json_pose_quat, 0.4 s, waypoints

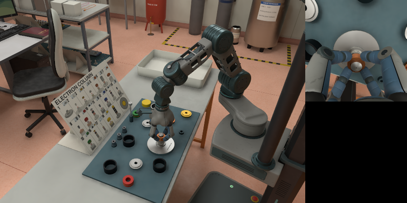R 363 260 82, 0 0 -100, -13 -99 0, 31, tips 0 -25 157, 25 0 157, 0 25 157, -25 0 158. Camera -106 949 890, 48 -64 -59, -80 -60 0
{"arm": {"position": [0.363, 0.260, 0.082], "rotation": [0.002, -0.998, 0.063, 0.001], "gripper": 0.031, "thumb": [0.000, -0.025, 0.157], "index": [0.025, 0.000, 0.157], "middle": [0.000, 0.025, 0.157], "ring": [-0.025, 0.000, 0.158]}}

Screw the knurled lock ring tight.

{"arm": {"position": [0.364, 0.260, 0.083], "rotation": [0.002, -0.997, 0.073, 0.001], "gripper": 0.039, "thumb": [0.000, -0.030, 0.157], "index": [0.030, 0.000, 0.157], "middle": [0.000, 0.030, 0.158], "ring": [-0.030, 0.000, 0.158]}}
